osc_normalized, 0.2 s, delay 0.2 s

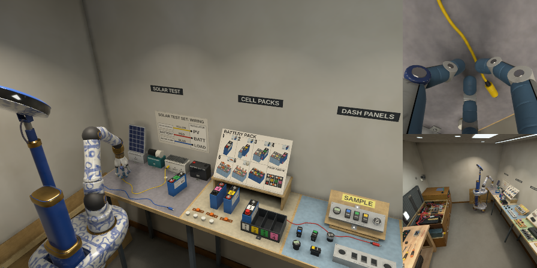R 445 186 42, 0 0 -100, -27 96 0, 16, tips 0 -15 146, 14 8 146, -14 8 146. Base. Camera -690 -1102 1114, 78 45 -44, 48 -88 -6

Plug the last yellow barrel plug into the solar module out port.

[0.021, 0.091, -0.034, 0.000, 0.000, 0.000, 0.78, 0.000, 0.000, 0.000, 0.000, 0.000, 0.000, 0.000, 0.000, 0.000, 0.000, 0.000, 0.000]
